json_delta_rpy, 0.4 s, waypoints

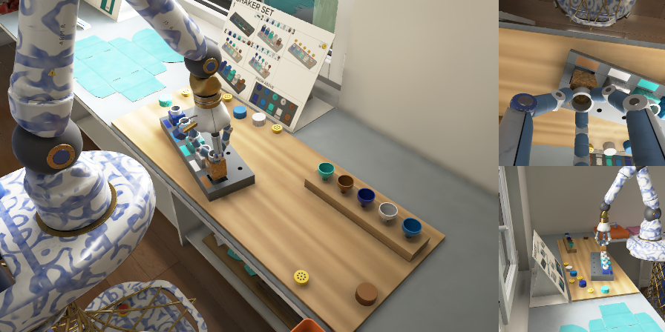R 381 -39 131, 1 0 -100, 39 92 0, 25, tips 0 -21 145, 18 10 145, -18 10 146. Base. Camera -40 -661 798, 47 55 -69, 75 -66 -2

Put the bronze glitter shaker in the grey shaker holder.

{"arm": {"position": {"x": 0.5, "y": -0.2, "z": -7.4}, "rotation": {"roll": -0.3, "pitch": 0.7, "yaw": -2.0}, "grip": 0.08, "thumb": {"thumb_x": 0.0, "thumb_y": 13.5, "thumb_z": -6.9}, "index": {"index_x": -19.4, "index_y": -10.4, "index_z": -10.9}, "middle": {"middle_x": 19.1, "middle_y": -10.9, "middle_z": -11.0}}}
